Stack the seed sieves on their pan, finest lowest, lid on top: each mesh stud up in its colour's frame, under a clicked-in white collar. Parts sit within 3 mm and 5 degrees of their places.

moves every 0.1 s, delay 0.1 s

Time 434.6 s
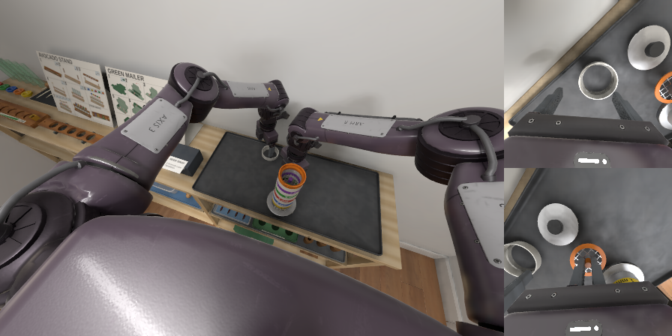C558 R543655344500600500549500413012e581547291 L519657380500600499542500409095e472554330

R500444498
R500444499
R500445498
R499444495500501500500
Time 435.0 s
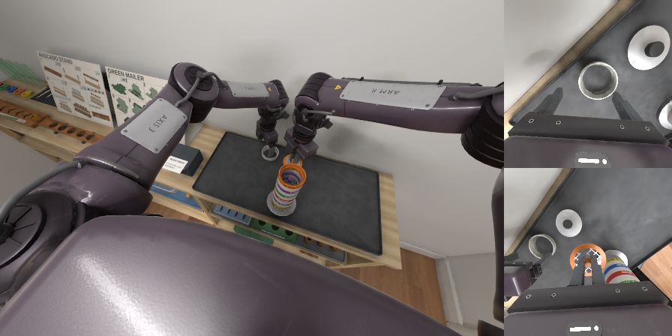C558 R543630344500600500549500413012e584532287 L519657380500600499542500409095e472554331

R498446492500502500500e497466489
R495454484500504500500e497464486
R492464474500507500500e500468483
R489478463499510500500e508480484
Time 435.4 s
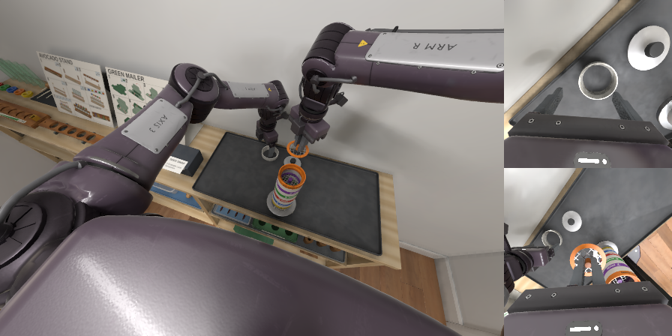C558 R542608341500600500546500411012e585518281 L519657380500600499542500409095e472554331

R487491456499511500500e514492488
R488500456500511500500
R490505462500510500500e511500494
R493505474499507500500e503497496
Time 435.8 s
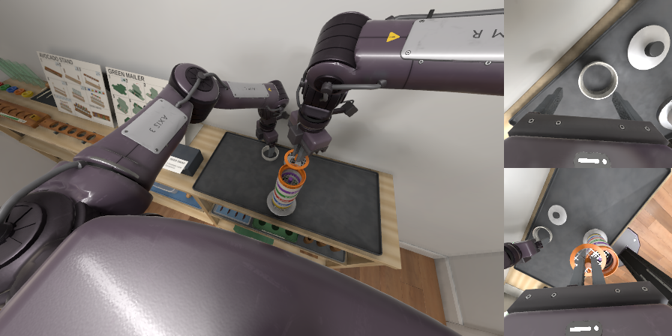C558 R537602324500600501532501405012e590512275 L519657380500600500542500409095e472554331

R495502487499504500500e499496498
R498501495e498498500
hold
hold
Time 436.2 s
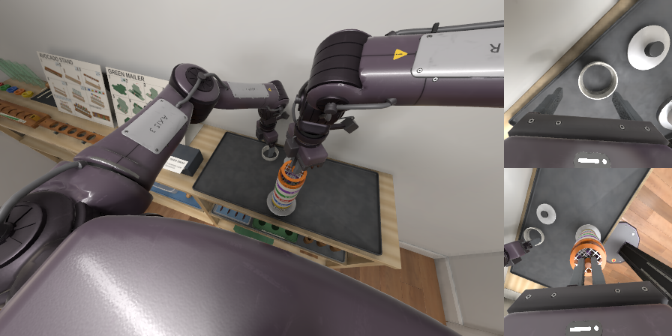C558 R535604317500600500525500403012e591510274 L519657380500600500542500409095e472554331

R500499499
R500500499 L501499497
R499505498 L511502494
R499511497 L520507491
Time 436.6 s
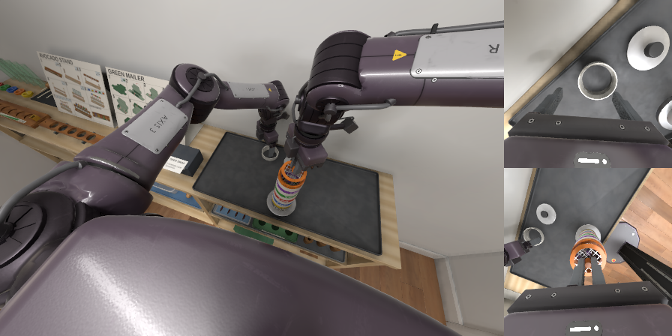C558 R535604317500600500525500403012e591510274 L520657380500600500542500409095e472554331

R500512497 L516514492
R501510498 L507518496
R500508499 L501515498
R499505499 L499507498
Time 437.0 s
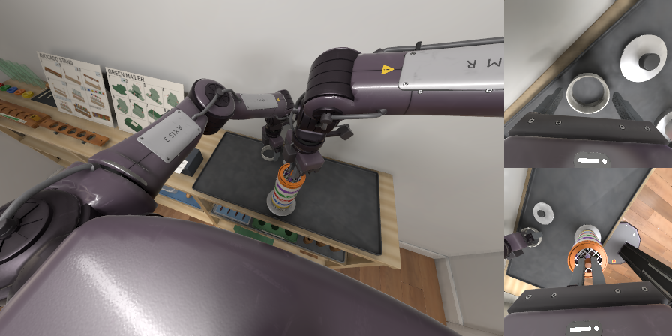C558 R534609316500600500525500403012e591513275 L526664378500600499542499409095e479560328

R498504499 L498502498
R499503499
hold
hold
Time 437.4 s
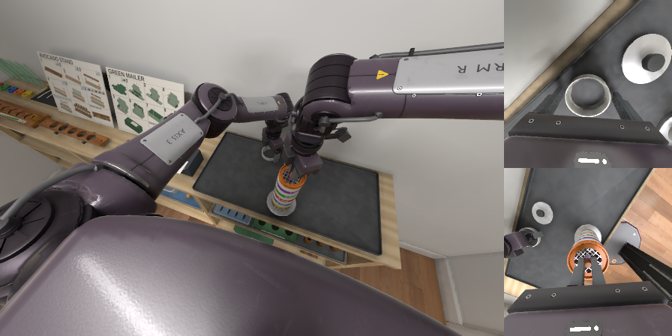C558 R534611317500600500525500403012e591514276 L526665378500600500542500409095e481562327

R500500499500500500534 L499499498500500500476
hold
hold
R500499498
R500498498
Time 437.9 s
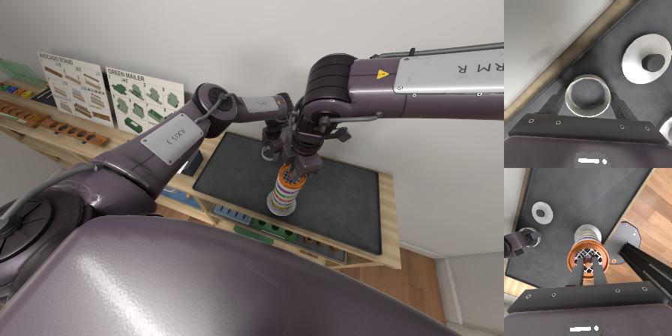C558 R534611317500600500525500403023e591514276 L526665378500600499542500409081e481562327

R500497499
R500496499
R500493499 L499498498
R503487501 L499496498
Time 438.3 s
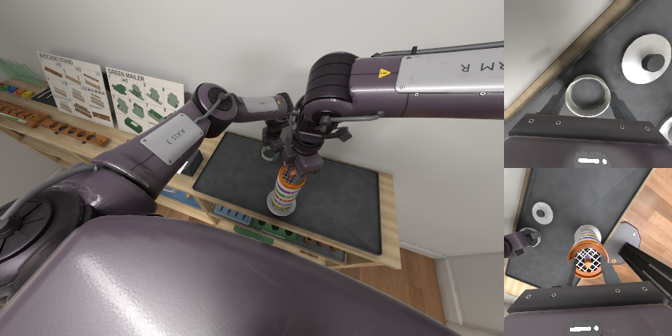C558 R534610316500600500525500403046e591513276 L526665378500600499542500409080e481562327

R509482504500501500500 L499493497
R522485509500503500500 L499484493
R532493514500504500500e512497490 L500474488
R538506517500505500500 L501464484
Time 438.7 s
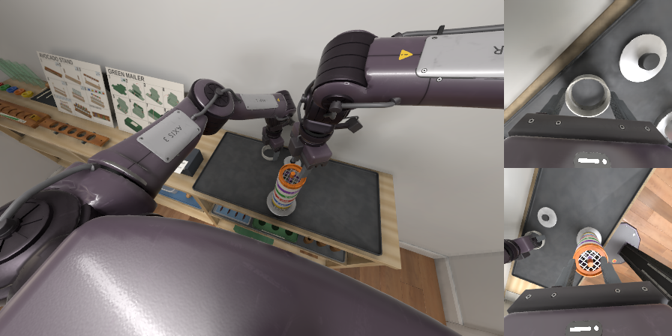C558 R539604319500600500523500403046e594511273 L526662377500600500542500409080e478559328

R538519518501505500500 L502456479
R534533516501505500500 L502451477e483466504
R529542513500504500500 L502450475e487468501
R524547510500503500500 L502449474
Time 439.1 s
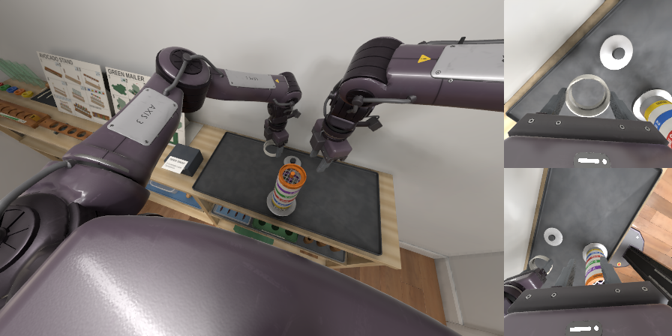C558 R555611327500600500515500401046e599515271 L527644369500600500542500409080e468545332

R520549509501503499500 L503449474e492469496
R518551508501503499500 L503450472e495464493
R517550508501502500500 L504452470e497463490
R516548507501502500500e502538510 L504454467e499462487
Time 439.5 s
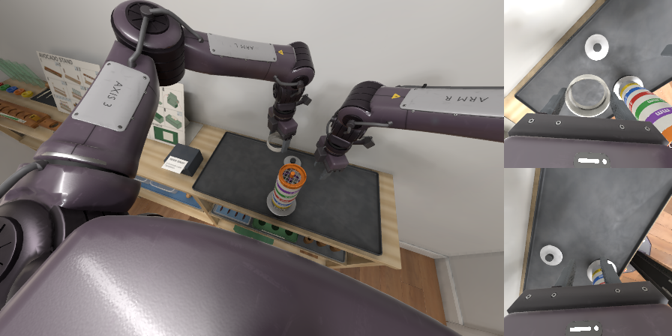C558 R565634331500600500511500401046e601527276 L528622358500600500542500409080e462530330

R514545506500502500500e503541508 L504457464e499464485
R510532503500502500500e502533505 L505465460e500467484
R505519502e500520503 L506475456e501476487
R502508500 L506486453e502489493
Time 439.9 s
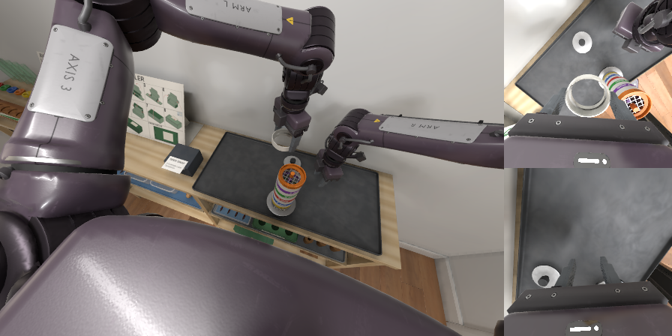C558 R571652334500600499508499400046e602542279 L530604343500600500542500409080e460514324

L506497452e505498498
L506504456
L505506463
L503505476
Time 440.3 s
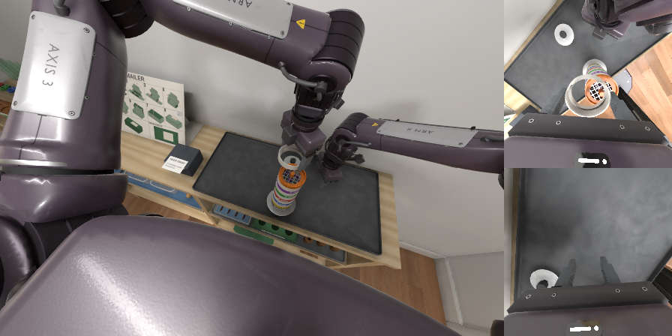C558 R572655335500600500508500400046e602544280 L534601324500600500542500409080e462511322

L501503488
R499499500 L499501495
L499500498
R499499499
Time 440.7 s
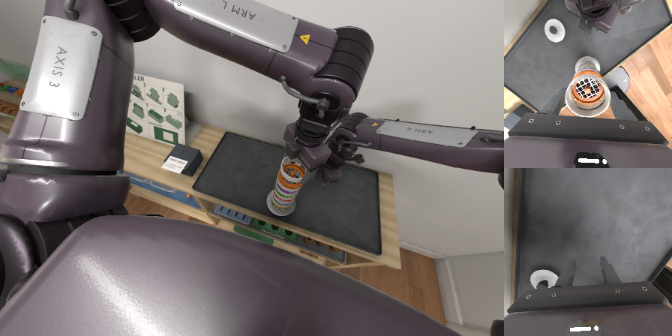C558 R572655335500600500508500400046e602544280 L534603317500600500542500409080e463512322

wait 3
R499499499
L499500500
hold
hold
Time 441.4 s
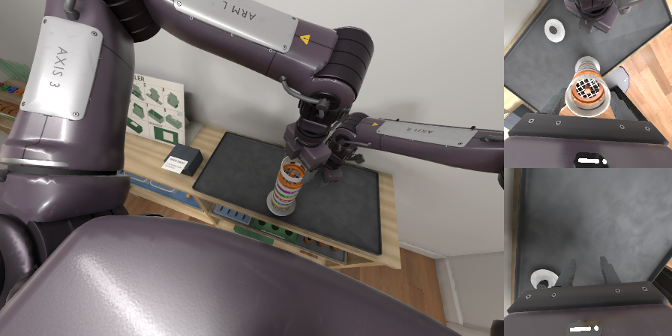C558 R572655335500600500508500400046e602544280 L535603317500600499542500409080e463512322

hold
L498505498
L497510498
L498511498
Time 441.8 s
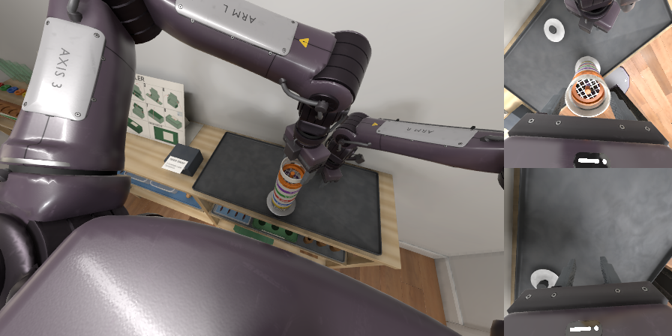C558 R572655335500600500508500400046e602544280 L534605317500600499542500409080e463513323

L499510499
L499509499
R499499499 L499509499
L498509498
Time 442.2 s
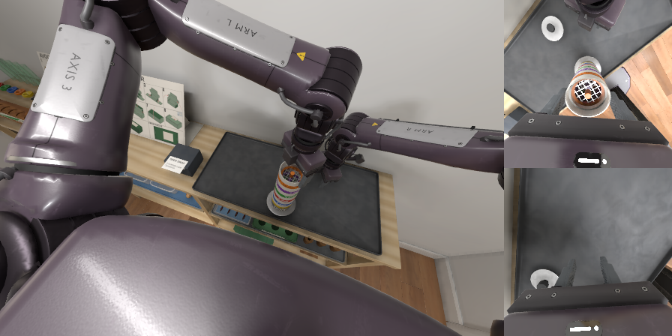C558 R572655335500600500508500400046e602544280 L534609317500600499542500409080e464515324

L498510498
L498511499500500500500
hold
L498506499e502501500
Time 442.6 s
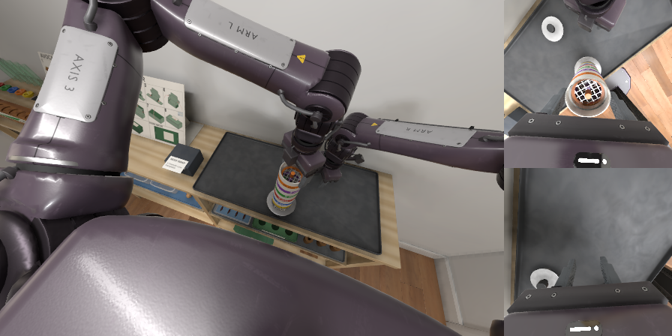C558 R572655336500600500508500400046e602545281 L535610317500600500542500409080e464516325

L499502499e501498499
L499501499
hold
hold
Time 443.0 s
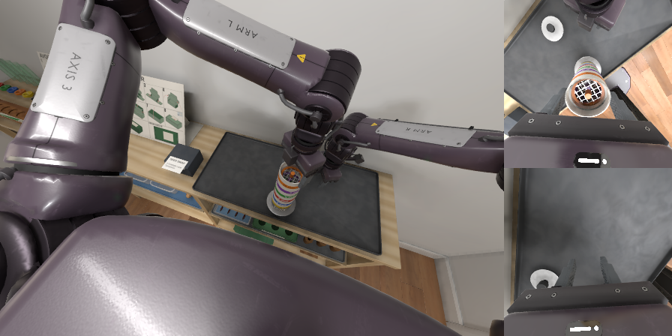C558 R572655335500600500508500400046e602545280 L534609317500600500542500409080e464515324

L499500499500500500515
L499500499
hold
L499499499
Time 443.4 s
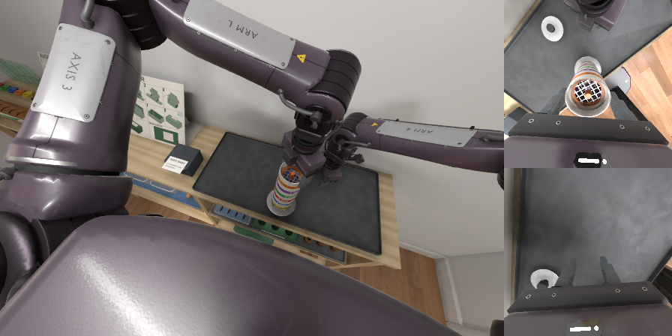C558 R572655335500600500508500400046e602545280 L534609317500600500542500409080e464515324

L499498499
R498500501 L499497499
R492500509 L499496499
R485501519 L499494499
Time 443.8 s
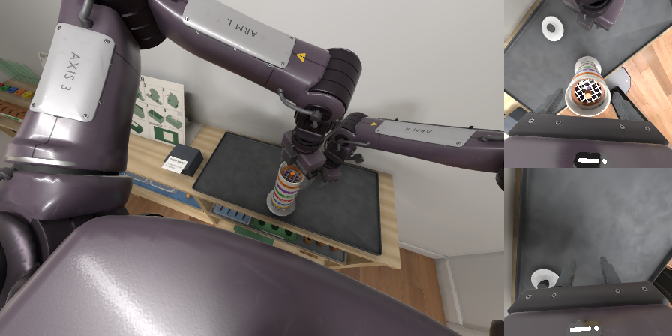C558 R571655336500600500508500400046e602545280 L534609317500600500542500409095e464515324

R478502529 L498489500
R474503535 L495485501
R473502537 L486486505
R473502537 L474488511
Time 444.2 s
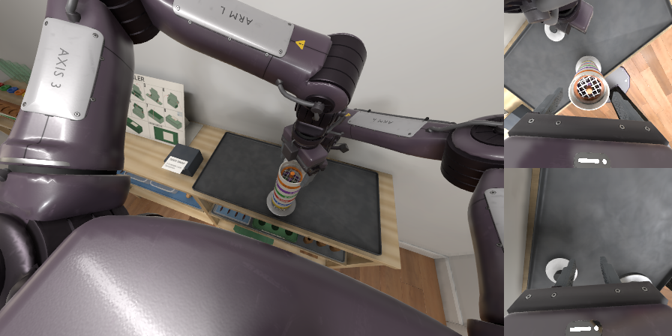C558 R562656350500600499508499400046e589549288 L533604317500600500542500409095e462513323

R475502534 L462490517e463494498
R479502528 L454493521e458488492
R487500517 L451494522e457491490
R494498508e473517500 L452495523e457498492
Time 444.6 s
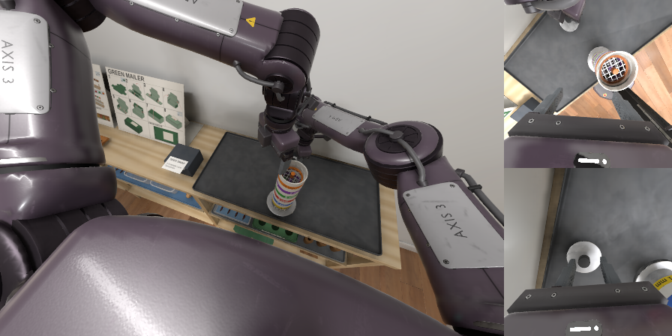C558 R552658363500600499508499400046e566558293 L516600326500600500542499409095e447509321

L452496523e458504492
R501499498 L453497523e461506491
L456498521e466507490
L461498518e472507491
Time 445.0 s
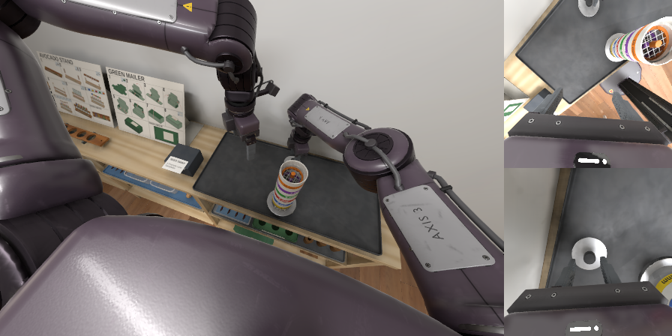C558 R551657365500600500508500400046e559561294 L495599336501600499542499409095e427510317

L471498513e482505493
L483498508
R502499496 L493498503
hold
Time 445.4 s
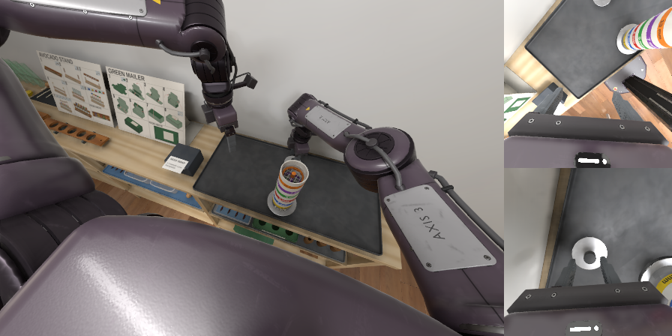C558 R551657365500600500508500400046e560561294 L484598342500600499542499409095e418512313

hold
hold
hold
hold
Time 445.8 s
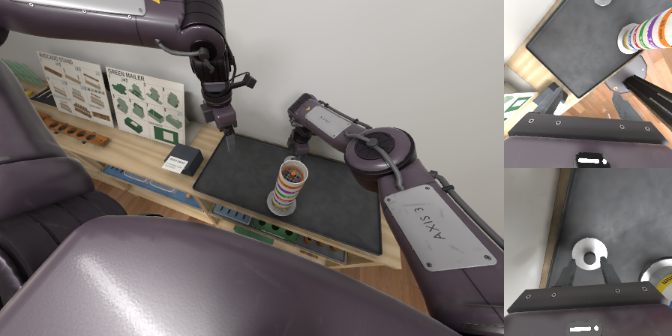C558 R551657365500600500508500400046e559561294 L484598342500600500542500409095e417512313

R501499495
R502499494 L502499497
hold
hold
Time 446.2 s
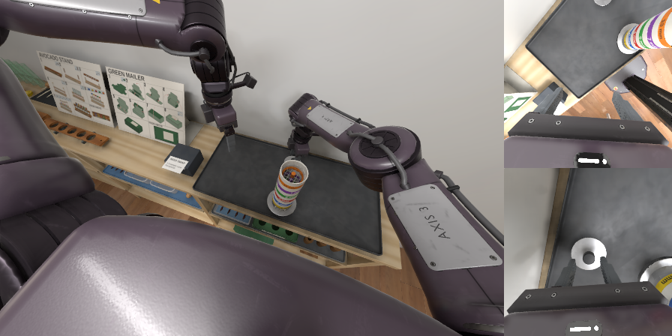C558 R552657365500600500508500400046e561560294 L484598342500600500542500409095e417512313

L501500499
R500499496
R500500496
R502505496
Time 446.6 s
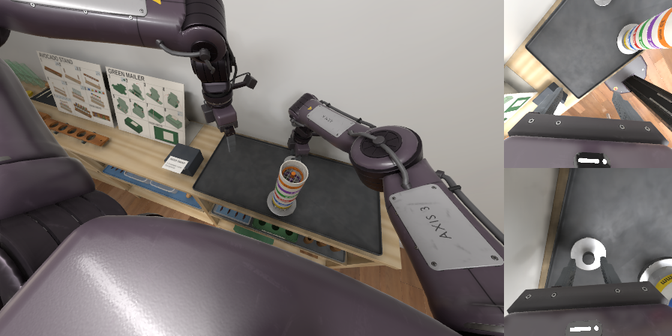C558 R552657365500600500508500400046e561560294 L484598342500600500542500409095e418512313

R502511496
R502512497
R501510497
R500506496
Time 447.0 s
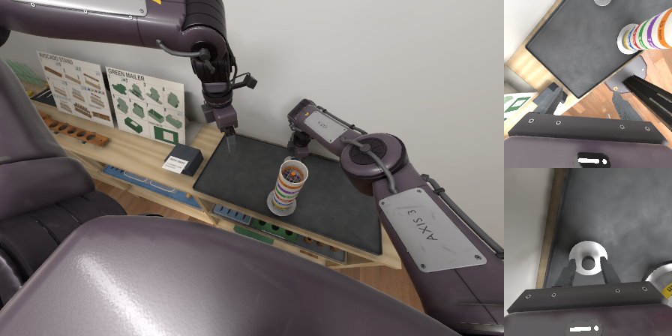C558 R552662365500600499508499400046e559564293 L484598342500600500542500409095e417512313

R500503496
hold
R501499496
hold
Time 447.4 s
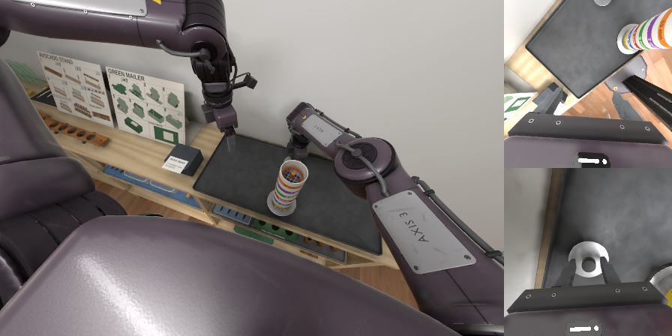C558 R552664365500600500508500400046e557566293 L484598342500600500542500409095e418512313

hold
R501498496500500500473
hold
hold
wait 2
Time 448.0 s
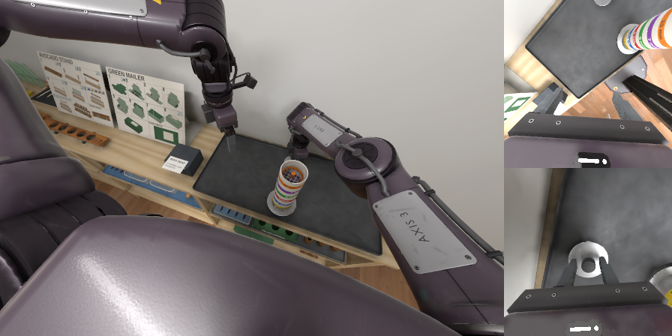C558 R552663365500600499508499400035e557566293 L484598342500600500542500409095e418512313

hold
R500497495
R500487493
R499473490
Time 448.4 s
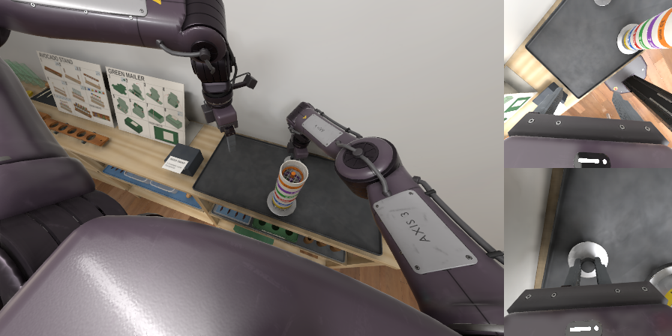C558 R552663364500600499508499400024e557566293 L484598342500600500542500409095e418512313

R498459487
R496451484
R495447482
R495446482
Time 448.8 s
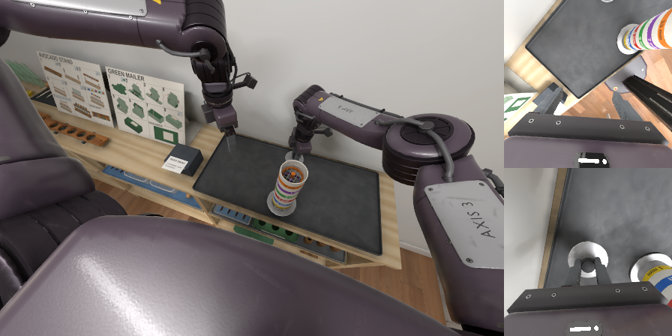C558 R550648360500600500508500400024e572551293 L484598342500600500542500409095e417512313

R495446482e515463492
R494447482e508456490
R494448480e504455488
R493449478e502457485
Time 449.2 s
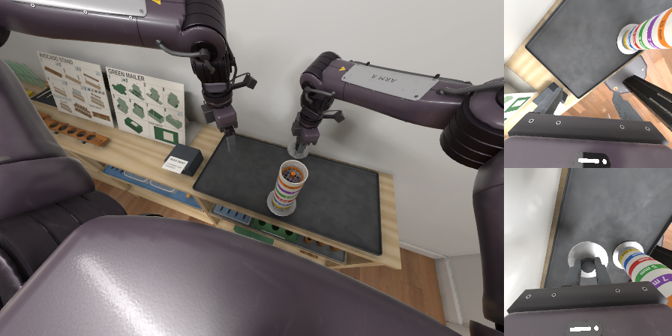C558 R548624354500600501508501400024e581534289 L484599342500600500542500409095e417512313

R492450475e502458482
R491454471e502461480
R489463466e503466479
R487474462e507476481
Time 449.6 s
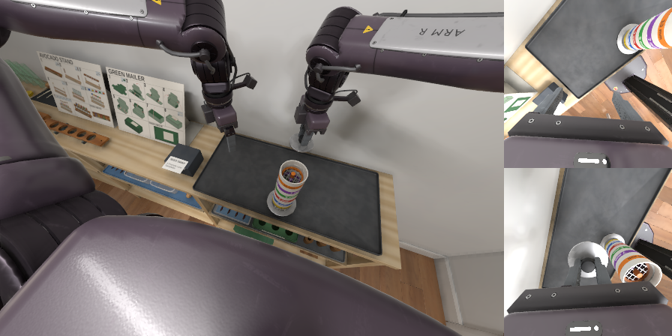C558 R544603344500600500508500400024e583515281 L484599342500600500542500409095e417512313

R486485458e512487485
R486495457e514495489
R487501460e512499492
R488504466
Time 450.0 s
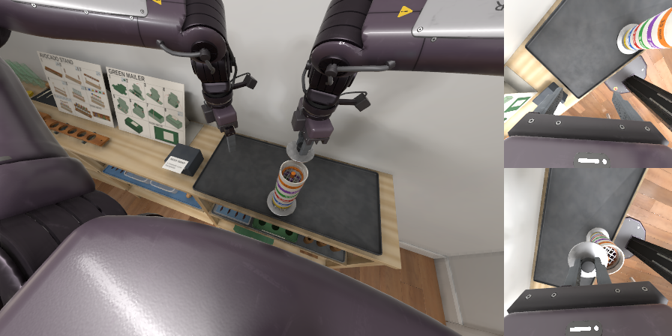C558 R538595327500600500508500400024e589507273 L484599342500600500542500409095e418512313

R492504477
R496502488
hold
hold
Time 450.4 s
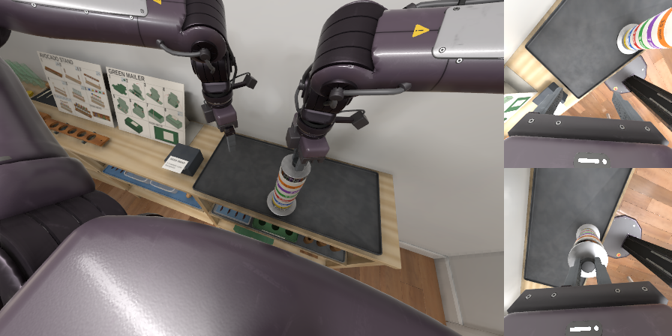C558 R534597317500600500508500400024e591508272 L484598342500600500542500409095e417512313

hold
hold
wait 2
R501500499
R501500500
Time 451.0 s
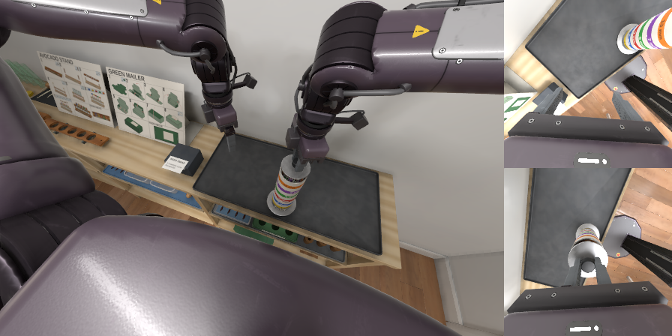C558 R534597316500600500508500400024e592508272 L484598342500600500542500409095e417512313

hold
hold
hold
R501504498
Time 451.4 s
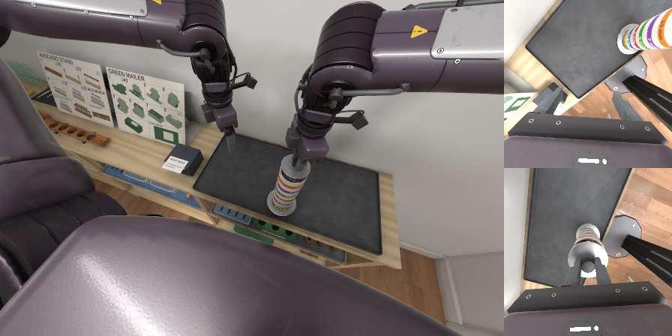C558 R534597317500600499508499400024e591508272 L484598342500600500542500409095e417512313

R501509497
R501511498
R501509499
R501506498
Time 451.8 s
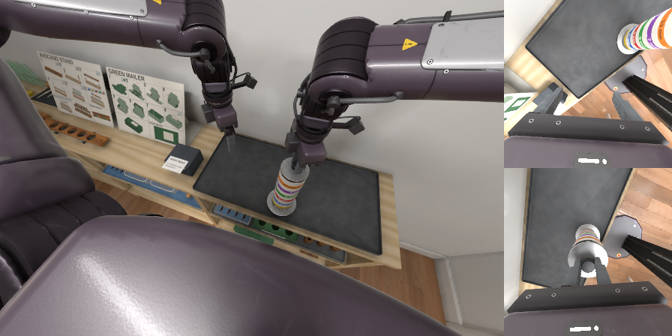C558 R535601317500600500508499400024e592509273 L484598342500600500542500409095e417512313

R501504498
R501503498
R500503499
hold
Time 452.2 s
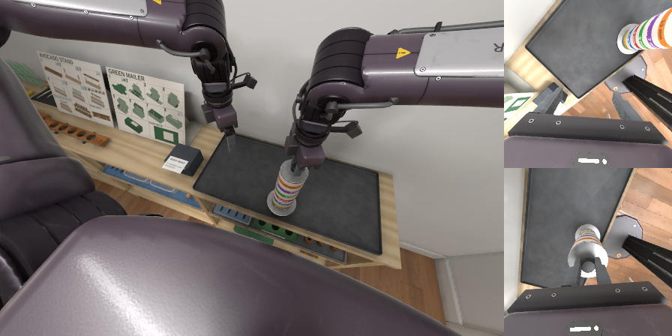C558 R535603317500600500508500400024e592511274 L484598342500600500542500409095e417512313

hold
hold
R501501498501500500521
R501500498
hold
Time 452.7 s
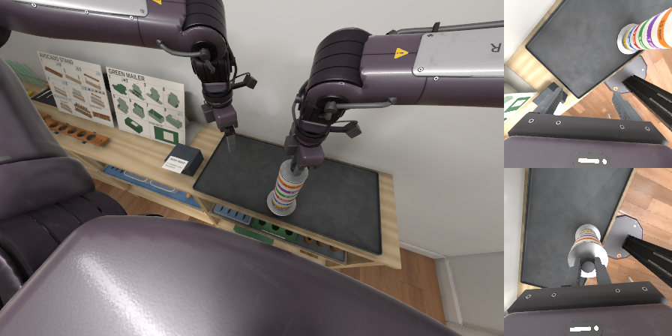C558 R535603317500600500508500400024e592511274 L484598342500600500542500409095e418512313

R501499499
hold
R500497499
R500496498
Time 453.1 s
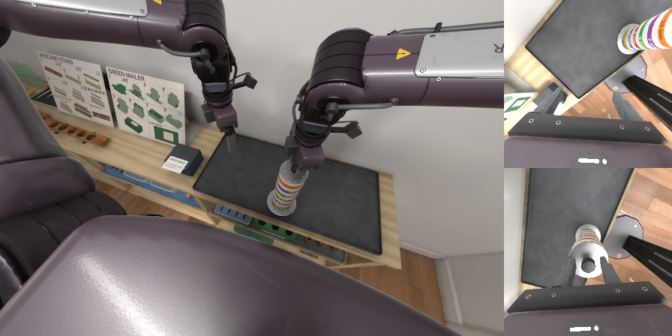C558 R535603316500600500508500400045e592511274 L484598342500600500542500409095e417512313

R501494498
R502488498
R504484498
R515484496e508492488
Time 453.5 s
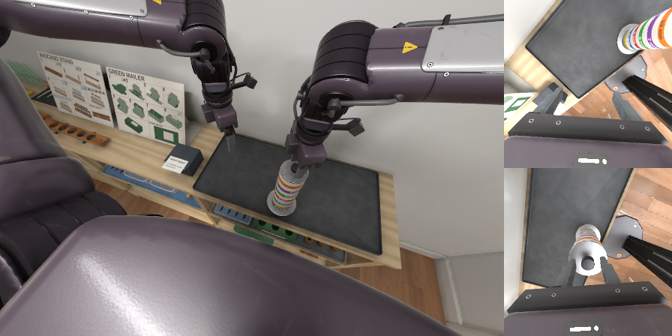C558 R535600316500600500508500400045e592509273 L484598342500600500542500409095e417512313

R529487494e514487479
R542489492e520486471
R549491491e524493470
R549494491e524499473
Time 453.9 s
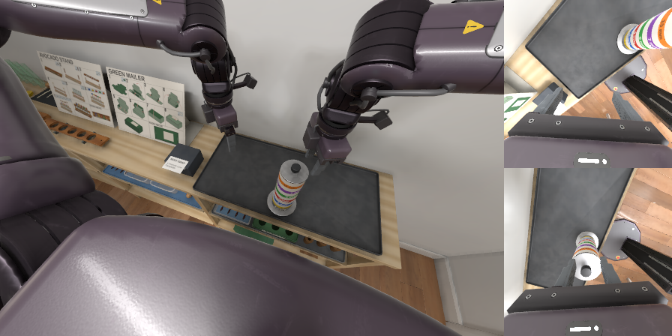C558 R546594315500600500508500400045e599504263 L484599342500600500542500409095e418512313

R544496492e521502477
R532497494e514502484
R520498496
R509499497
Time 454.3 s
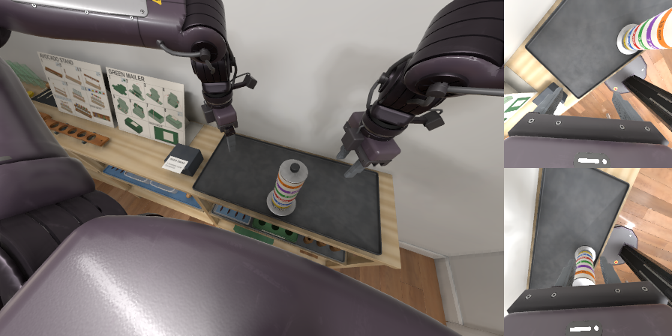C558 R564592312500600500508500400045e608505253 L484598342500600500542500409095e417512313

R502499498
hold
hold
hold
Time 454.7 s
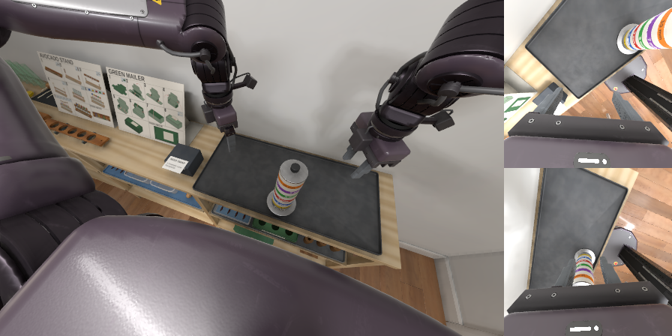C558 R567592311500600500508500400045e609505251 L484599342500600500542500409095e417512313

hold
hold
hold
hold
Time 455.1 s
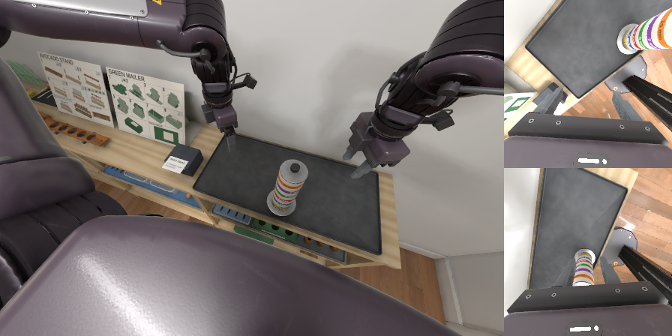C558 R567592312500600500508500400045e609505251 L484599342500600500542500409095e417512313

hold
hold
hold
hold
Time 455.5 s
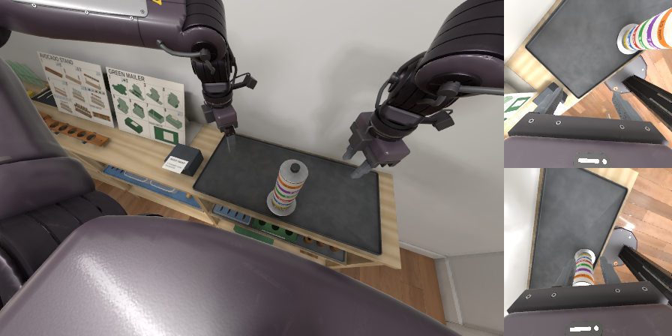C558 R567592312500600500508500400045e609505251 L484599342500600500542500409095e417512313

done
